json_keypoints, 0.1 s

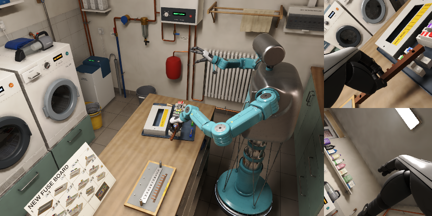R 529 -257 1295, 97 -11 -22, 25 32 91, 96, tips 15 -12 123, 21 106 124, 4 106 125. L 543 221 976, 0 0 -100, -100 9 0, 5, tips 16 -38 124, 22 -58 125, 4 -59 125. Base. Camera 254 1379 2014, 25 -77 -58, -96 -29 -3
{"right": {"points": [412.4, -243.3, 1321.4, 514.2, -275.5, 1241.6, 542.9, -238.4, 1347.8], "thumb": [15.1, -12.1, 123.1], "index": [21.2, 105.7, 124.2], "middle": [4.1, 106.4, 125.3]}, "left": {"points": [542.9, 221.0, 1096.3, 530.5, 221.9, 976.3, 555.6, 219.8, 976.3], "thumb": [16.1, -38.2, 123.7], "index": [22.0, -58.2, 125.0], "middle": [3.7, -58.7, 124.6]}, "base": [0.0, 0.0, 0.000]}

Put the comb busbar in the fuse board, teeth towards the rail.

{"right": {"points": [412.4, -243.3, 1321.0, 514.3, -275.5, 1241.3, 543.0, -238.5, 1347.4], "thumb": [15.0, -12.0, 123.1], "index": [21.2, 105.6, 124.3], "middle": [4.0, 106.3, 125.3]}, "left": {"points": [557.3, 276.5, 1095.2, 547.6, 277.8, 975.2, 567.4, 274.9, 975.2], "thumb": [22.4, -77.9, 99.7], "index": [19.0, -30.8, 110.3], "middle": [4.7, -44.4, 117.2]}}
